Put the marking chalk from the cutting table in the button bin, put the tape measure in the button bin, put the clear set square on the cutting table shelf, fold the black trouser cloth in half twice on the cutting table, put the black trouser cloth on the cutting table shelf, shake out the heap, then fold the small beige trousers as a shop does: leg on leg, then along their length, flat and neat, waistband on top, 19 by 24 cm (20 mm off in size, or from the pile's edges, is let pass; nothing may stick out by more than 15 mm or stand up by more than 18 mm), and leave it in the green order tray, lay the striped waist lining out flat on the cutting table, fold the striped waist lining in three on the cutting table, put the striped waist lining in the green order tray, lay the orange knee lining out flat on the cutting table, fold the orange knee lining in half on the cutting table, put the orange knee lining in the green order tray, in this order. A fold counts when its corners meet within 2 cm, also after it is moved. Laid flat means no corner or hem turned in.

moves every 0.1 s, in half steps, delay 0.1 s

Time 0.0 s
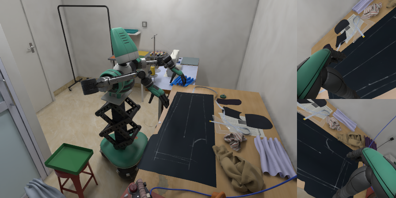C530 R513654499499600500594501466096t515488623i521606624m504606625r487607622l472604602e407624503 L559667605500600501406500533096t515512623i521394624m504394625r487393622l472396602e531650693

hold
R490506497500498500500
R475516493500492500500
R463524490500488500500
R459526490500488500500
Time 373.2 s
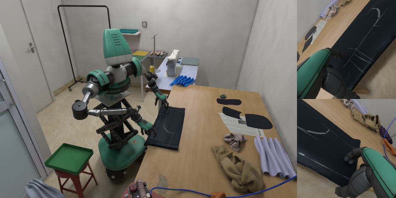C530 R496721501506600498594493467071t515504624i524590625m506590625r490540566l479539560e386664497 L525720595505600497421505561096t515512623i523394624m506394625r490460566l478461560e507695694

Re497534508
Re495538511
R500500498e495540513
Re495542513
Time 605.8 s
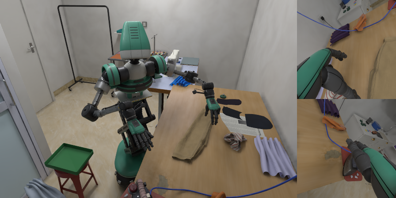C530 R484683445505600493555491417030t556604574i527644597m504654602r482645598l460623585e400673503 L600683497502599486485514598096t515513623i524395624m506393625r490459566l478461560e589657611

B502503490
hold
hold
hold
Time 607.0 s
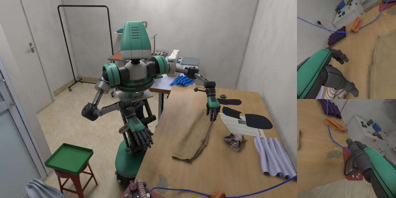C530 R486683450506599492559490420030t556604574i527644597m504654602r482645598l460623585e399674506 L604684509501599484495516599071t516496627i524411625m506409625r490459566l478461560e593652620

R524498538500488500500 L534506597498514500500t499499498i500512500m500512500
R524498536500488498500 L534506597498514502500t499493499i500505500m500512500
R526498537500486498500 L534504597498514502500t500488500i500505500m500505500
R526498537500486500500 L534506597498512500500t500488500m500505500e471422547
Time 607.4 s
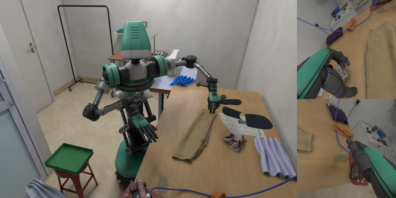C530 R492682458507599492566489425030t556604574i527644597m504654602r482645598l460623585e400675506 L611686529499598483506517598053t515492624i524424625m506424625r490459566l478461560e591633638

R526498537500488500500 L534506597498512500500t500499500i500501500m500501500e470450543
R526496537500488498500 L534506597498514502500t500494499i500505499m500506499r500500499l500500499
R526496537498488498500 L534506597498516502500t500499500i500501500m500501500r500501500l501500500
R526498537500488498500 L532508597498516500500t500495500e478500535
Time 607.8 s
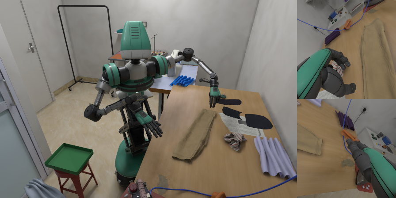C530 R497682465508599492571489431030t556604574i527644597m504654602r482645598l460623585e403676506 L618687547497598481513519597043t515485624i524426625m506427625r490459566l478461559e585620648

R526496535500488500500 L532512593498514500500t500496500i500501500m500501500e479516534
R526496537500486500500 L532522589496514502500t501486498i499506499m500506499r500499498l500499498e485526528
R526498537500486498500 L531538587494516503500t500499500i500501500m501500500r500499500l499500500e494534517
R526496537500488498500 L529552583490516503500i500497501m500497501l500500501e499542510
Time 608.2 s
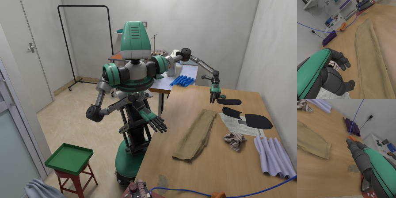C530 R502681473509599493578488438030t556604574i527644597m504654602r482645598l460623585e406678506 L625690567495597478523522595033t515478624i524430625m506429625r490460566l479461559e580622655

R526498537498488500500 L528558579490516505500m500496501r500500501e506546499
R526496537498488498500 L528558577490514505500i500498500e511544491
R523498532500488498500 L525552570492514505500e512538485
R521498528500490500500 L522546560492512503500e518536480
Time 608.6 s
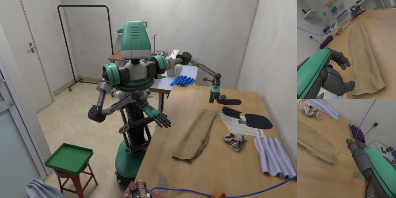C530 R509681482511599492583486447030t556604574i527644597m504654602r482645598l460623585e409678506 L632702586488595470533532589037t515480624i524427626m506427625r490460566l479461560e581631655

R517498524500492500500e512502499 L520542554494510503500e516538476
R514498523500492500500 L517536548494508503500e512538477
R512498517500494498500e508502499 L514526537496508502500e512532479
R507500509e504500502 L508514521e507520487
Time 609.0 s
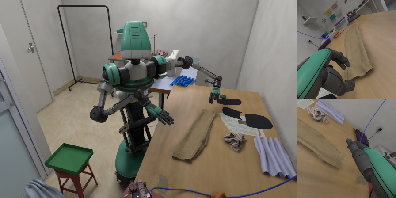C530 R513680487512599493587486452030t556604574i527644597m504654602r482645598l460623585e412679505 L636711597484593466539538584037t515480624i523427625m506427625r490460566l479461560e584639651

Re500498502 L503502506
hold
R498500500
hold
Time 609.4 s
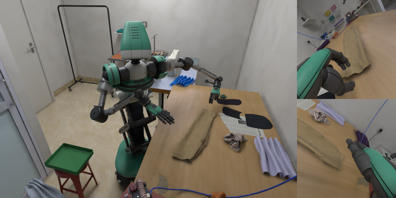C530 R513681488513599493587486453030t556604574i527644597m504654602r482645598l460623585e413679505 L636712598483593466540538584037t515480624i523427625m506427625r490460566l479461560e585642649

hold
hold
Le493516507
L500498502e491528509
Le487532509
